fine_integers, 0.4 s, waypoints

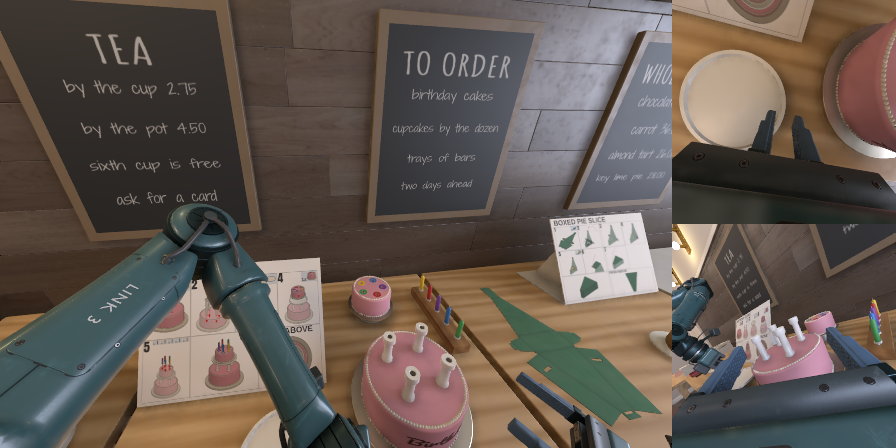R 393 -243 158, 57 80 18, 82 -54 -21, 110. L 312 69 73, 40 13 -91, 30 -95 -1, 24. Base. Camera 120 18 575, 90 17 -40, 19 -98 0
39305,-24319,15836,-14996,-5786,-16105,11000,31173,6862,7250,-29669,-4521,-6471,2396,0,0,0

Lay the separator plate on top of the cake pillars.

39363,-24300,15878,-15024,-5842,-16062,11000,32788,7425,2843,-29669,-4551,-6494,2096,-17,-4,0
